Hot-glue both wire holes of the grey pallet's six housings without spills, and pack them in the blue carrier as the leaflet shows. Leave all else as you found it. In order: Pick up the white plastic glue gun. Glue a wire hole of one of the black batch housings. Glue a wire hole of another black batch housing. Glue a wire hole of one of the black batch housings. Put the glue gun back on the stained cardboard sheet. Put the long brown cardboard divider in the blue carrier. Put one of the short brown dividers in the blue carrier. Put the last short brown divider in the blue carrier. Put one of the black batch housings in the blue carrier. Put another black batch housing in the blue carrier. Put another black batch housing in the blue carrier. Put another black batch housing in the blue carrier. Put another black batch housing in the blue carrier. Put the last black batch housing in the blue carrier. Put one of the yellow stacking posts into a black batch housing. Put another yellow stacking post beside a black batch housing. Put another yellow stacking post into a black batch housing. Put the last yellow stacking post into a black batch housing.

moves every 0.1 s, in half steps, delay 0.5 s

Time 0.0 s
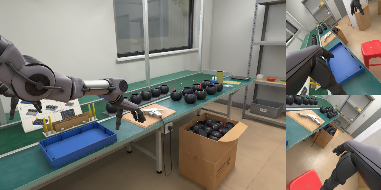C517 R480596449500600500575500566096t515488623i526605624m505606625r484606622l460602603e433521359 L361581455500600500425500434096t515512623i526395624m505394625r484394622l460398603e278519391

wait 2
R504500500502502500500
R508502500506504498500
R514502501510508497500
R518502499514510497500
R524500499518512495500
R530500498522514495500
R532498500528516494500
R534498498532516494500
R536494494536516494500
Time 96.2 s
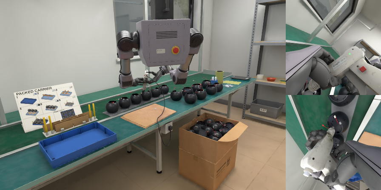C517 R506589679406480474481598494061t515509625i524584626m505584626r487577622l466577610e569581610 L503603694599511495494508400038t515482625i523429625m505429626r487433622l468435609e467578596

R498496500t499496500r499510500l498510499 L498494500i499523493r498505499l497502499
R496488498t500499500i500501500m500502500r499508500l498508499 L496486498i499523493r498504499l497502499
R496476494 L496476494i499523493r498504499l497502500
R499464490t500501500i500499500m500499500 L499462490i499523493r498505499l497501500
R509456491 L511452491i499523493r498505499l497501500
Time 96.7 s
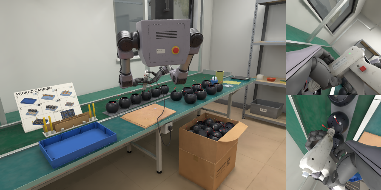C517 R506590679406480474481598494068t516505625i524588625m505587626r486580622l465580610e569581610 L503603694599511495494508400038t516482625i523429625m505429626r488434622l468436609e467578596

R524454495500498500500 L526450496i499523493r498505499l497501500
R536456500 L536454500i499523493r498505498l497501500
R540456500 L540454502t505459486i499523493r498505498l497501500
R528466500 L528466500i499523493r498505498l497501500
R512484501 L512482499i499523493r498504499l497501500
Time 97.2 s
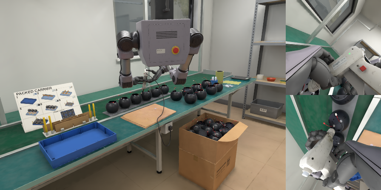C517 R505586678406480474481598494074t515502625i525591625m505592626r485591622l463590609e568582610 L502599693599511495494508400038t516482625i523429626m505429626r488434622l468436608e468580592

Li499523493r498504499l497501500
Li499523493r498504499l497501500
Lt505459486i499523493r498504499l497501500
R502500500 Li499523493r498504499l497501500
Li499523493m500512496r498504499l497501500
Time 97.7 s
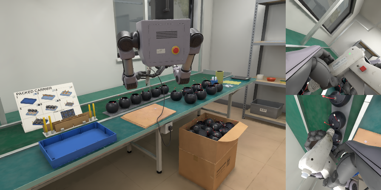C517 R514573677406481473482598494073t515503625i524591625m505591626r485591622l463590609e576582612 L510586692599511495494508400038t516482625i523429626m505429626r488434622l468435608e476582590

Lt505459486i499523493r498504499l497501500
Li499523493r498505499l497501500 B498504500
Li499523493r498505499l497501500 B493513500
Li499523493r498505499l497501500 B486524500
L494502496i499523493r498505498l497501500 B480534499
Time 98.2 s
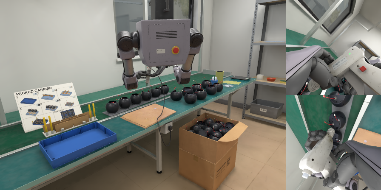C517 R514573677406480473481598494073t515503625i524591625m505591626r485591622l463590609e576582612 L510586692599511495494508400038t516482625i523429626m505429626r488434622l468435608e476582590

Li499523493r498505498l497501500 B476543499
Li499523493r498505499l497501500 B472549499
Li499523493r498504499l497501500 B470553500
Li499523493r498504499l497501500 B469556500
Li499523493r498505499l497501500 B470554499
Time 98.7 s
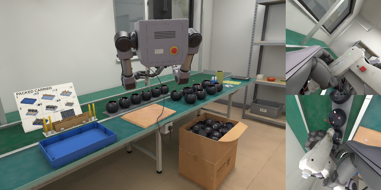C517 R510573673406481473482598494073t515503625i524591625m505591626r485591622l463590609e572582608 L506585688599511495494508400038t515482625i523429626m505429626r488434622l468435608e472582586

Li499523493r498505499l497501500 B470552499
Li499523493r498505499l497501500 B473547499
Lt505459486i499523493r498505498l497501500 B477540500
Li499522493r498505498l497501500 B482531500
Li499522493r498505498l497501500 B488522499
